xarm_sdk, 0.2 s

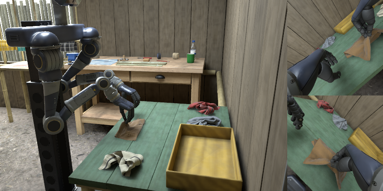R 365 -13 62, -3 3 -100, 97 26 -2, 0, tips 16 41 125, 23 51 126, 4 49 125, -13 47 121, -28 49 109. L 332 176 68, 24 -9 -97, -95 19 -26, 30, tips 15 -24 124, 21 -69 126, 4 -69 125, -13 -70 122, -28 -72 109. Base. Camera 776 -1149 580, -26 92 -30, 97 26 -2
right.set_servo_cartesian([364.5, -13.5, 62.3, -178.8, -2.2, 105.0])
right.set_gripper_position(0)
right.move_thumb(15.6, 40.7, 125.1)
right.move_index(23.2, 51.4, 126.1)
right.move_middle(3.8, 48.7, 125.4)
right.move_ring(-12.9, 47.3, 121.1)
right.move_little(-27.6, 49.2, 109.3)
left.set_servo_cartesian([331.8, 176.2, 68.1, -165.2, -2.0, -101.9])
left.set_gripper_position(269)
left.move_thumb(14.8, -24.0, 124.2)
left.move_index(20.7, -69.4, 125.6)
left.move_middle(3.8, -69.5, 125.0)
left.move_ring(-12.8, -69.8, 122.0)
left.move_little(-27.8, -71.7, 109.1)
base.move(0.0, 0.0, 0.0)

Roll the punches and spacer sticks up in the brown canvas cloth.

right.set_servo_cartesian([369.5, -11.3, 67.9, -177.7, -1.8, 104.5])
right.set_gripper_position(3)
right.move_thumb(17.6, 64.0, 115.4)
right.move_index(19.4, 37.6, 120.1)
right.move_middle(5.0, 42.9, 122.7)
right.move_ring(-12.9, 48.1, 121.1)
right.move_little(-28.0, 49.7, 109.2)
left.set_servo_cartesian([331.7, 176.2, 68.1, -165.2, -2.0, -101.9])
left.set_gripper_position(268)
left.move_thumb(14.6, -24.5, 124.2)
left.move_index(20.7, -69.5, 125.5)
left.move_middle(4.3, -68.7, 125.0)
left.move_little(-27.7, -71.8, 109.1)
base.move(-0.1, -0.1, 0.0)
